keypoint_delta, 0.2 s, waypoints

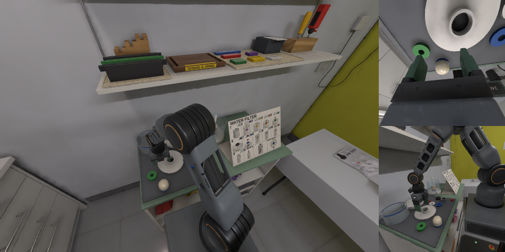R -160 635 399, 1 100 0, 95 -1 32, 73. Base. Camera 744, 0 68 73, 100 0 0

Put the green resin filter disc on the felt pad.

R441540455498499500498501500 B500500501
